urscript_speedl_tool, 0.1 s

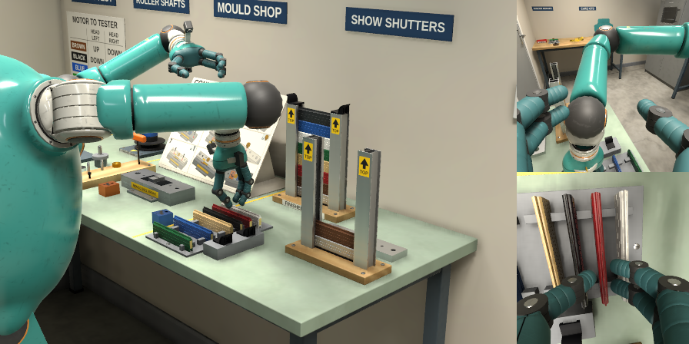R -59 586 1676, 7 99 10, 75 -12 65, 13, tips 0 -15 145, 12 15 146, -12 15 147. L -129 277 1699, 39 21 -90, -92 5 -39, 70, tips 0 44 146, 12 -43 147, -12 -43 147. Base. Camera 652, 0 29 96, 100 0 0

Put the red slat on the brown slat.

speedl(in_tool([0.014, -0.001, 0.092, 0.04, 0.00, -0.05]), a=5) # right
rq_move(228) # right
set_thumb([0.000, 0.000, 0.000]) # right
set_index([0.000, 0.000, 0.000]) # right
set_middle([0.000, 0.000, 0.000]) # right
speedl(in_tool([0.000, 0.000, 0.000, 0.00, 0.00, 0.00]), a=5) # left
rq_move(113) # left
set_thumb([0.000, 0.000, 0.000]) # left
set_index([0.000, 0.000, 0.000]) # left
set_middle([0.000, 0.000, 0.000]) # left
set_base([0.000, 0.000, 0.00])
